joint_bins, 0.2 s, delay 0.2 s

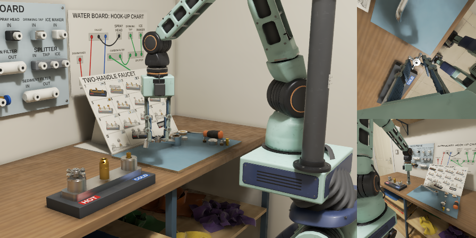R joints -51 17 -42 119 14 50 47, 414 99 122, 0 -1 -100, -70 -71 1, 38. Torso joints 273. Base. Camera -403 1182 467, 55 -81 -21, -82 -57 1

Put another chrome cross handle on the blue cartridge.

116 136 132 111 131 138 145 52 128 128 128 128
